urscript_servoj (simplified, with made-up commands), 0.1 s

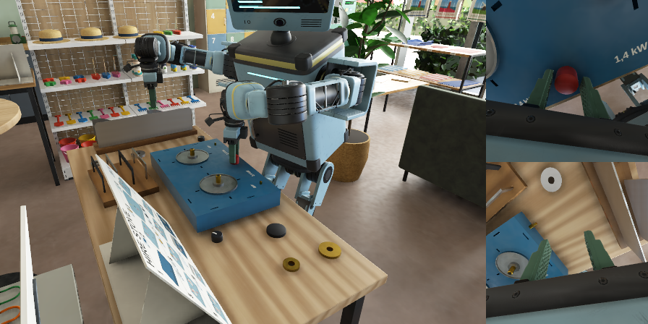R joints 116 84 -82 125 100 -102 76, 344 -402 215, 1 0 -100, -56 -83 -1, 50. L joints 113 8 -102 123 88 -78 57, 277 -15 86, 1 0 -100, -85 -53 -1, 41. Torso joints 475. Base. Camera 1009 751 614, -63 -62 -46, -70 71 0
right: servoj([2.0177, 1.4637, -1.4310, 2.1732, 1.7465, -1.7863, 1.3213])
right: rq_move(139)
left: servoj([1.9735, 0.1416, -1.7861, 2.1420, 1.5403, -1.3547, 0.9869])
left: rq_move(161)
set_torso([0.475])
set_base([0.000, 0.000, 0.0000])

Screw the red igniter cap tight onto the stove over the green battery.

left: servoj([1.9681, 0.1416, -1.7820, 2.1402, 1.5394, -1.3616, 1.1516])
set_base([0.000, 0.000, -0.0002])
